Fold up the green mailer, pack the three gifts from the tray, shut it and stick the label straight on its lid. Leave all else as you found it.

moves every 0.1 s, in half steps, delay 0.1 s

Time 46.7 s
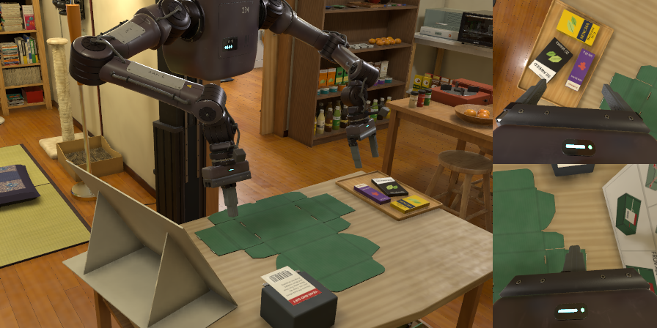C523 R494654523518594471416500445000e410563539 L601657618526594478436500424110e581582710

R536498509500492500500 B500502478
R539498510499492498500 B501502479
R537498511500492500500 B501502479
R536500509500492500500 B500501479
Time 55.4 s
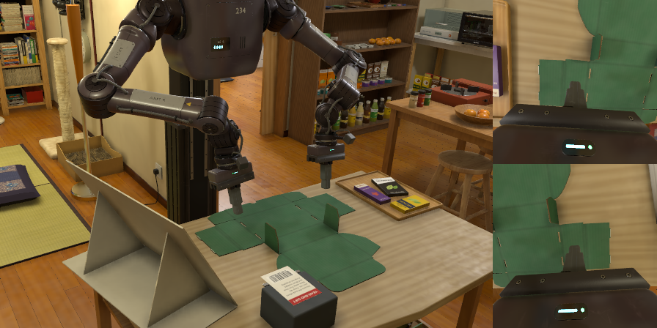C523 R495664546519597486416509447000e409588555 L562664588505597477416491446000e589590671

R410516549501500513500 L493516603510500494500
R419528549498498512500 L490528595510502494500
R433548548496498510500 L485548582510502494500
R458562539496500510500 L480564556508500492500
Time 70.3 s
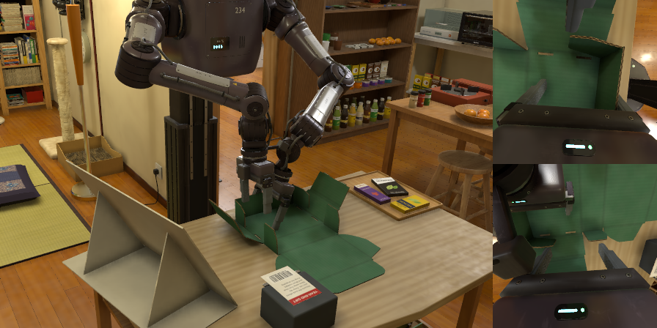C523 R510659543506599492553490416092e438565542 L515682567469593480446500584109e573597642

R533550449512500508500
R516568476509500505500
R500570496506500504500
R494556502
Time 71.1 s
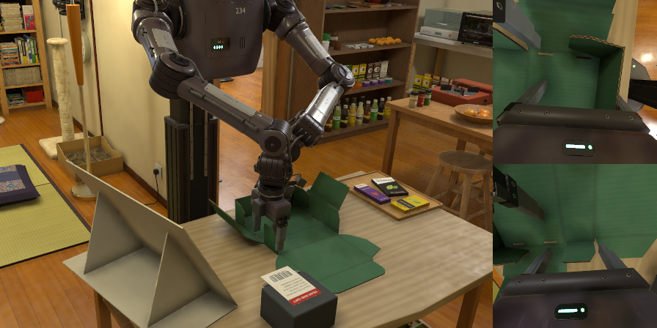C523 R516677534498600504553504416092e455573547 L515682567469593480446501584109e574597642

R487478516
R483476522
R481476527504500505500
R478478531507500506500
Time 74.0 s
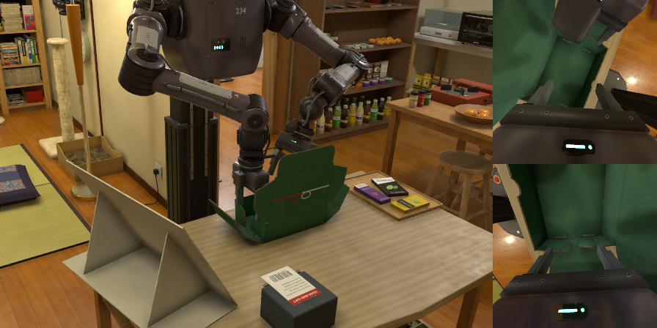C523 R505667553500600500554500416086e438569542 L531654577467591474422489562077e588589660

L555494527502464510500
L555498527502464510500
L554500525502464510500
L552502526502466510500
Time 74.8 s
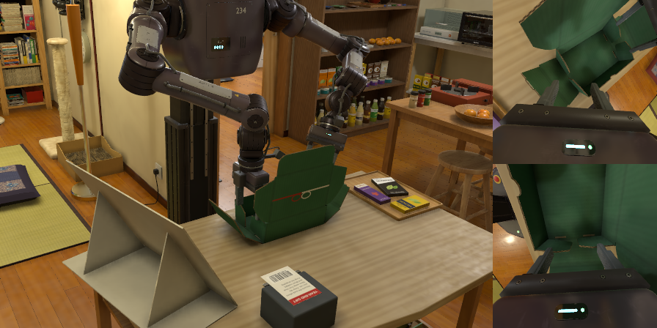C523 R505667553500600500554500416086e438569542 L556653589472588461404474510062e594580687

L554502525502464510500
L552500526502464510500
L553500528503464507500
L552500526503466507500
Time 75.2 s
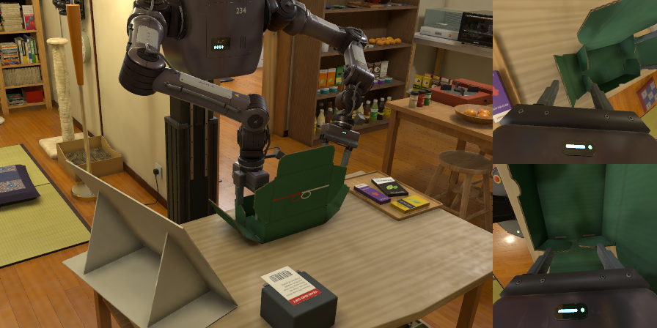C523 R505667553500600500554500416086e438569542 L568653594477586455407467483062e594574697

L552502526502466510500
L549510525502464510500
L544522523500468511500
L536552518496480512500
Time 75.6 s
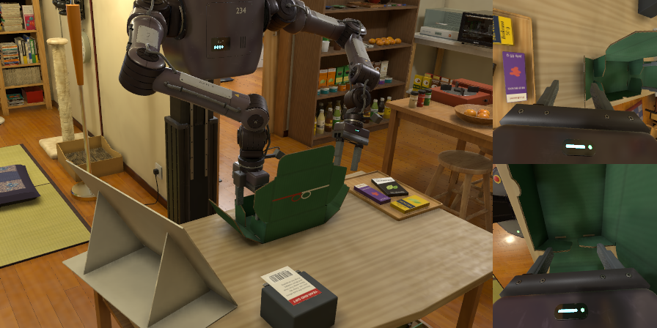C523 R505667553500600500554500416086e438569542 L580654600484586452418461458062e594568704

L521578513493494514500
L485574491494500511500
L453548470494500507500e495546472
L442506466490500513500
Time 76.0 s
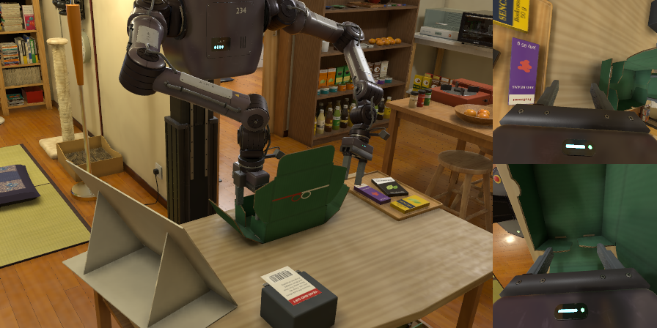C523 R505667554500600500554500416086e438569542 L584668602479582447426451453062e592573704

L448474470486500519500
L447466468486500523500
L439472463484500524500
L435484460484500524500
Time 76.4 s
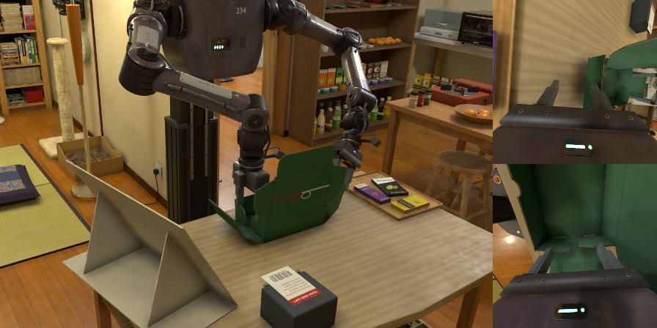C523 R505667554500600501554500416086e438569542 L572666594469574440434438458062e591577702

L435492460486498519500
L441498464489492505500
L446502469490488491500
L445502467495488478500
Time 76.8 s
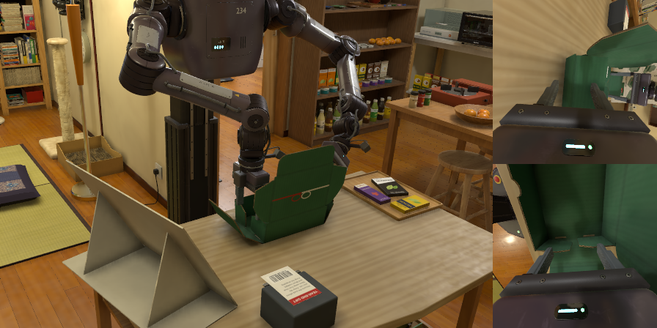C523 R505667554500600501554500416086e438569543 L559664586462563432443426463062e589584700

L446500469504488468500
L460500478509490466500e490530472
L476502489511492465500
L488506492512494462500
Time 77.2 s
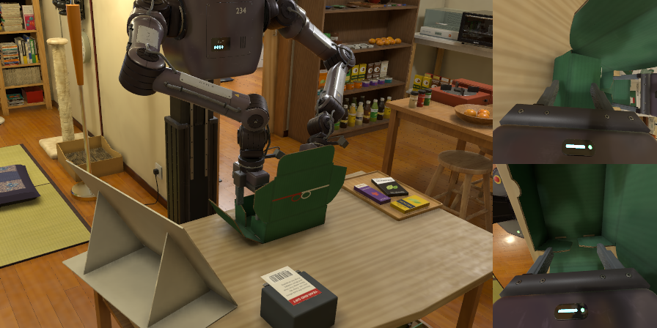C523 R505667554500600501554500416086e438569542 L549664579482569430433439458062e585591696

L492508492512496462500
L497506493513496464500
L497508493513496464500
L501510491513498464500
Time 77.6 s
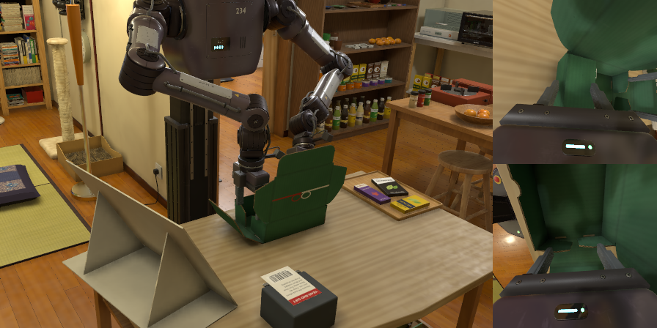C523 R505667554500600501554500416086e438569542 L547665578505577436421463450062e583597690

L504510490513498464491
L509510490516498465500
R493516505498500501494 L514512492517500469485
R493518505 L516520491512500482500
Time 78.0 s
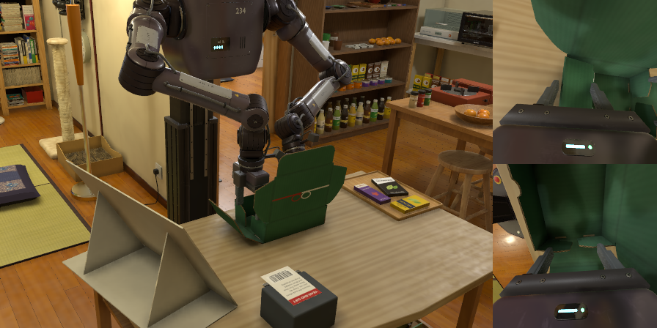C523 R505667554500600501554500416086e438569542 L548667576527579444416491447062e580601680

R493520505500500500490 L514528492504500494475
R495522504 L514530496
L513530501500500500488
R493520505498500501500 L512526502e502498495
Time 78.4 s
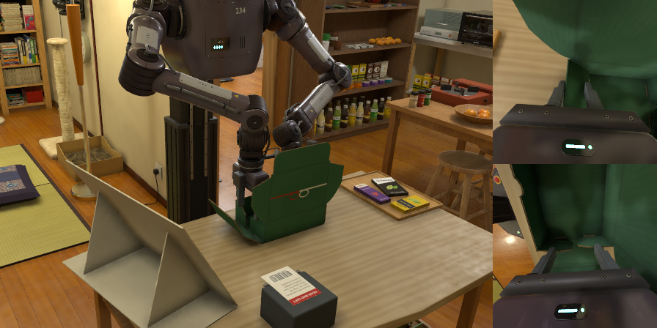C523 R505668554500600501554500416075e438570543 L551672574533579448415500447037e579602675

L508520503500500500471
L511508506
R494520507 L509504505
hold
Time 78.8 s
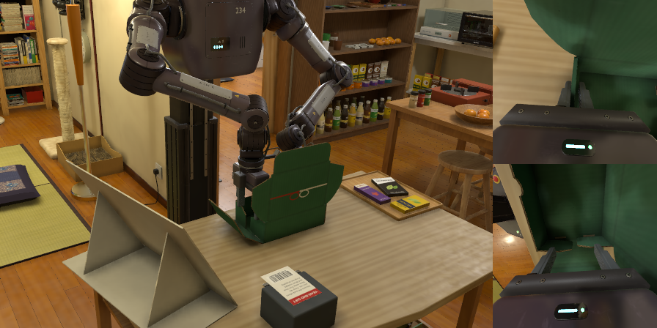C523 R505668554500600500554500416075e438570543 L554675575532579448415500447012e580601676

hold
L503504501
hold
hold
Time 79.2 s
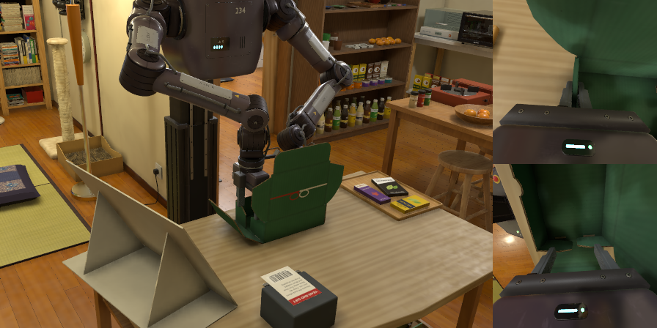C523 R505668554500600500554500416075e438570543 L554675575532579448415500447009e580601676

L502504499499498498507
hold
R493520505500500500505 L502504499499498498507
R494518507 L502506499
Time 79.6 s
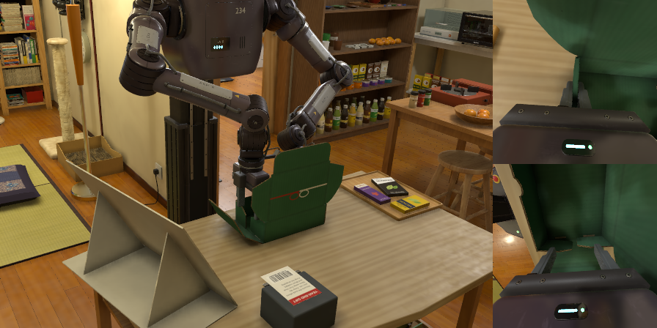C523 R505668554500600500554500416075e438570543 L554675575532579448415500447008e580601676

R493516505500500500511 L502510499
R493514505 L503516501
R493512503 L503524501
L501530502
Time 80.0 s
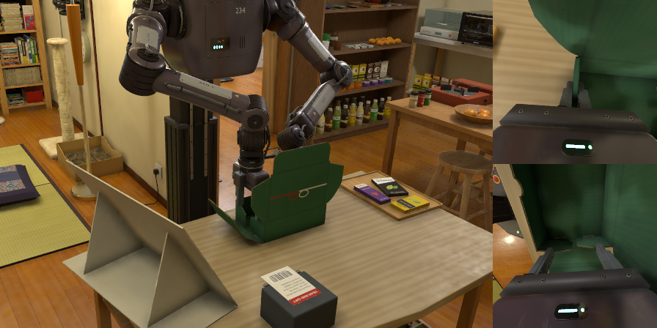C523 R505668554500600500554500416084e438570543 L554676575532578447415499447009e581601676

L502532504
L500532504
L500536504
R494512502 L500538504
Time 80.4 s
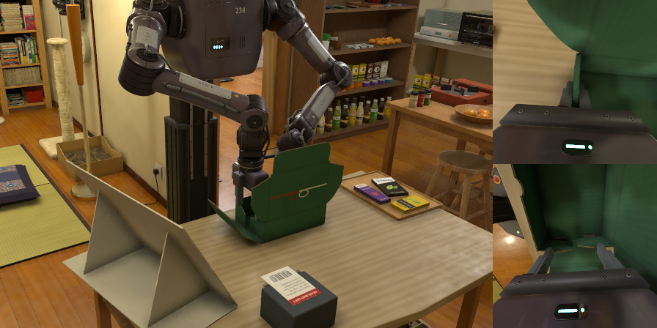C523 R505668554500600500554500416086e438570543 L554679575533578447415500447009e580602675

L500540504
L502538504499498498507
hold
hold
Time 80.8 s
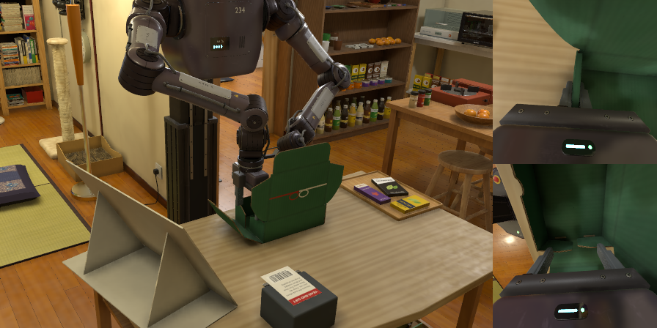C523 R505668554500600500553500416086e438570543 L554680575532580448415500447010e579603675

hold
hold
hold
hold
R494464500500500500476 L501518502497498497490
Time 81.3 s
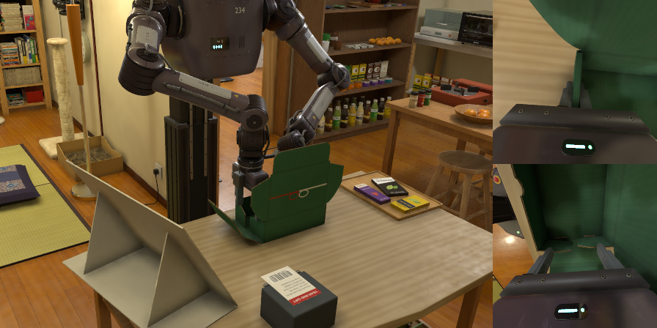C523 R505668554500600500553500416086e438570543 L554681575532580449415500447010e579603675

R490422498500502500500e479454487 L501504502
R487422490500512496500e470444486 L501500502
R478450490504522494500e460464493
R476474489508528492500e452486499
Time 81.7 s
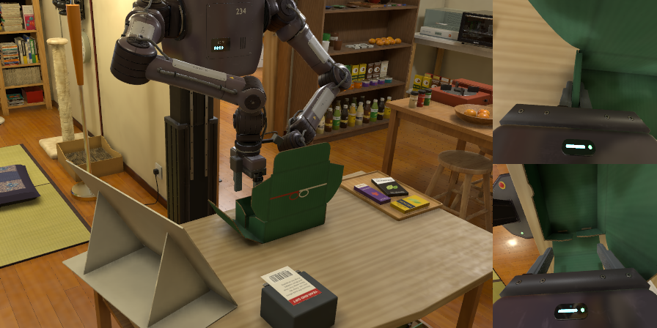C523 R502655552502600501548500412082e434562541 L554680575532580449415500447010e579603676

R478488488509532490500 L500502500497500497500
R479496485509536490500
R478500483509536490500
R477500486509534490500 L500502500
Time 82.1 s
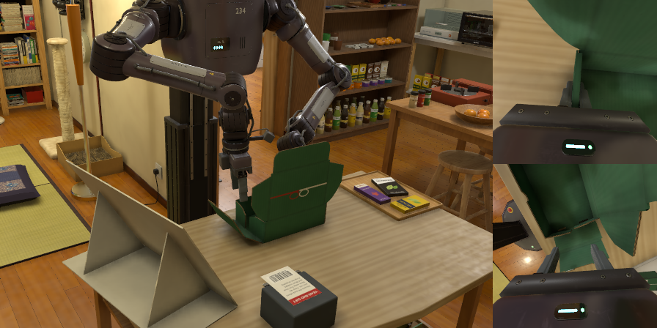C523 R497652549510599506524503403062e422561541 L554680575532580449415500447009e579603676

R476500484507534491500
R476502484506536489500
R476500484508536488500
R476500484509534490500
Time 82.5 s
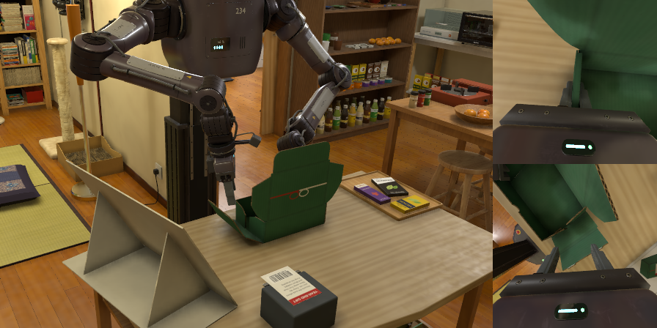C523 R492653545521598507498508400062e409562544 L554680575532580449415500447009e579603676

R476500484509534490500
R477500486508536488500
R477500486508536488500
R476500484509534490500
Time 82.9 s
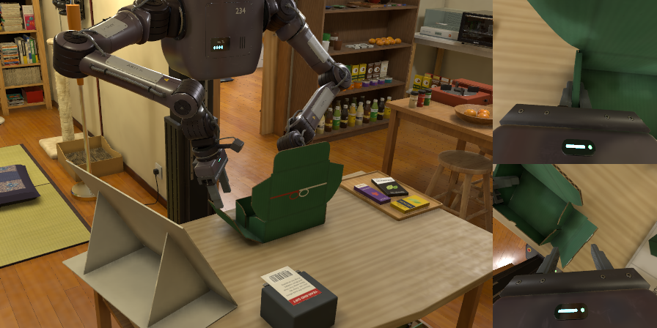C523 R487653542531595507472516405062e398562549 L554680575532580449415500447009e579603676

R478502483509534490500
R478502483507536491500
R477500486507536491500
R477498486508534488500
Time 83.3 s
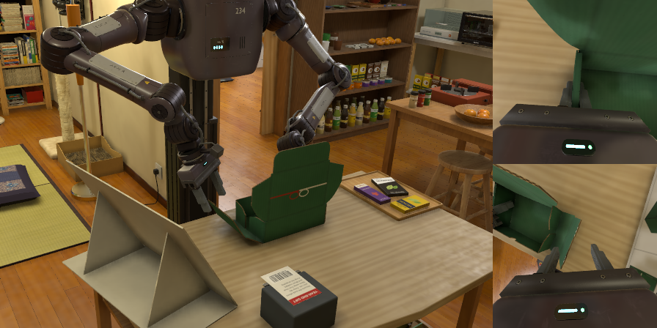C523 R482653538539592503449524418062e389561554 L554680575532580449415500447009e579603676

R477500486508534488500
R477502486509534490500
R481504486509534490500
R482508488506536489500
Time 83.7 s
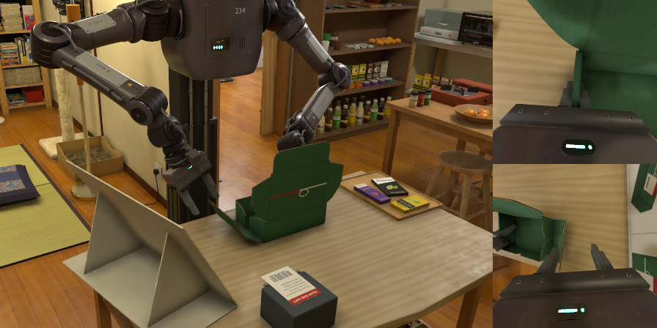C523 R476653534547588497431534436062e382558560 L554680575532580449415500447009e579603676

R481518491508532488500
R479550487510518487500
R482578488509506485500
R512574508506502489500
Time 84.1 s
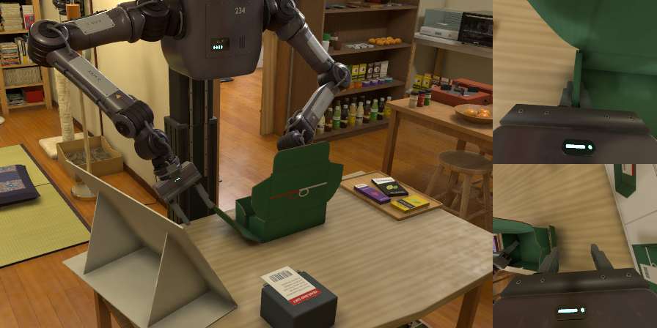C523 R472662531554584494424545452062e379559563 L554680575532580449415500447009e579603676

R545548531505500491500
R556508540507500486500
R550476536511500480500
R550466536514500477500e507502495
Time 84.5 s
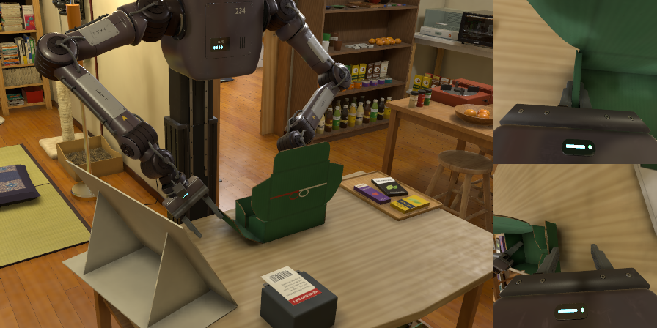C523 R481669536562578499429555456062e384565560 L554680575532580449415500447009e579603676

R557472539516500476500
R563482541516498476500
R563492543511500480500
R557498539501508487500
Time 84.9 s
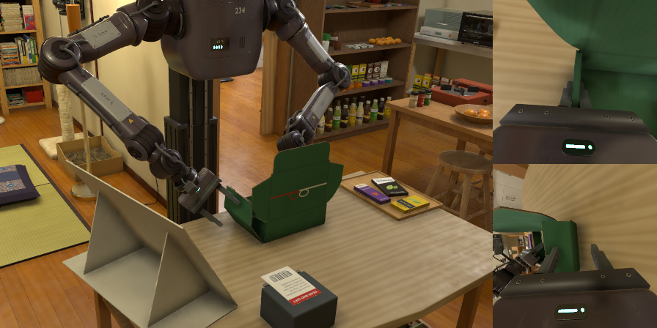C523 R493664544575565507441572463062e386568559 L554680575532580449415500447009e579603676

R550502536489512494500
R550502537478514505500
R550500537472512516500e535526485
R538500528471510523500
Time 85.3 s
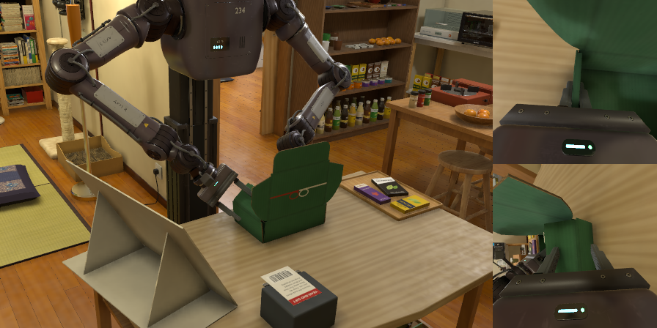C523 R505664552576565493438569461062e390574558 L554680575532580449415500447009e579603676

R522500517471508525500
R513504510472506527500
R508506503472504527500
R506508500472504527500
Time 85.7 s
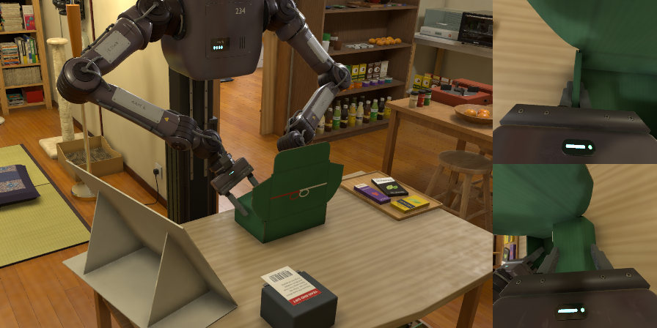C523 R510665555562574474425546453062e397579555 L554680575532580449415500447009e579603676

R507510497472504527500
R508510494472502527500
R508508492472502527492
R504510488475502528500
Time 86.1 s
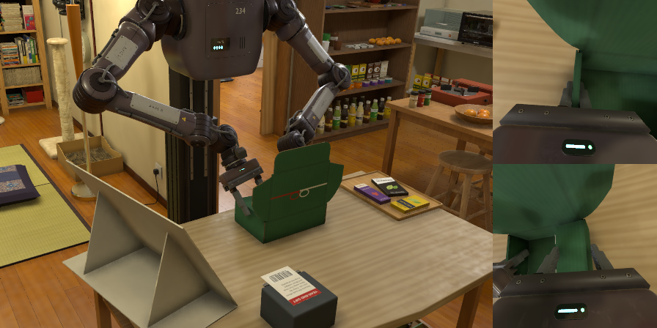C523 R512666554546578458417520448062e407585554 L554680575532580449416500447009e579603676

R500512485479500528485e546522500
R499520483488500518500e532514499
R501528482496500506476e519506499
R497530484
